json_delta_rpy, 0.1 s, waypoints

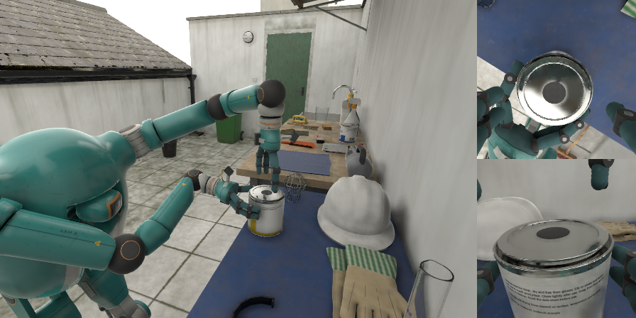R 550 220 86, 99 -3 -13, -3 -100 -1, 112, tips 0 -66 145, 12 63 147, -12 63 147. L 567 219 169, 1 2 -100, 51 -86 -1, 104, tips 0 60 145, 12 -61 147, -12 -61 146. Camera 720 -424 457, -33 88 -33, 93 36 1

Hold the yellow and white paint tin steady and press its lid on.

{"right": {"position": {"x": -79.8, "y": 1.5, "z": 14.0}, "rotation": {"roll": 0.0, "pitch": 0.0, "yaw": 0.5}, "grip": 1.00, "thumb": {"thumb_x": 0.0, "thumb_y": -9.4, "thumb_z": -0.1}, "index": {"index_x": 0.0, "index_y": 11.0, "index_z": 0.0}, "middle": {"middle_x": 0.0, "middle_y": 11.2, "middle_z": -0.1}}, "left": {"position": {"x": 0.0, "y": 0.0, "z": 52.0}, "rotation": {"roll": 0.2, "pitch": 0.7, "yaw": 0.1}, "grip": 0.84, "thumb": {"thumb_x": 0.0, "thumb_y": 1.2, "thumb_z": -0.2}, "index": {"index_x": 0.0, "index_y": -0.6, "index_z": -0.2}, "middle": {"middle_x": 0.0, "middle_y": 0.7, "middle_z": 0.0}}}
